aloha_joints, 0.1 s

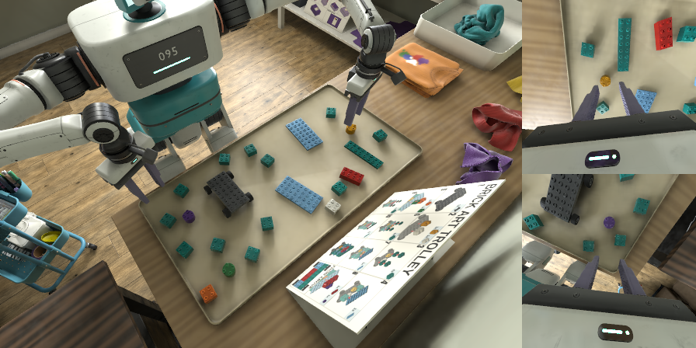R joints 109 57 -101 136 -79 86 -126, 311 -201 106, 0 0 -100, 40 -92 0, 48. L joints 120 75 -123 102 97 -86 41, 416 428 83, -1 0 -100, 28 -96 0, 48. Torso joints 260. Base. Camera 804 -149 761, -47 27 -84, 56 83 -5
[2.102, 1.312, -2.140, 1.786, 1.694, -1.496, 0.718, 0.38, 1.902, 0.992, -1.760, 2.371, -1.382, 1.503, -2.198, 0.37, 0.260, 0.000, 0.000, 0.000]

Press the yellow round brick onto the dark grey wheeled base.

[2.050, 1.321, -2.153, 1.783, 1.660, -1.432, 0.726, 0.38, 1.883, 1.024, -1.773, 2.404, -1.413, 1.495, -2.222, 0.37, 0.260, 0.000, 0.000, 0.000]
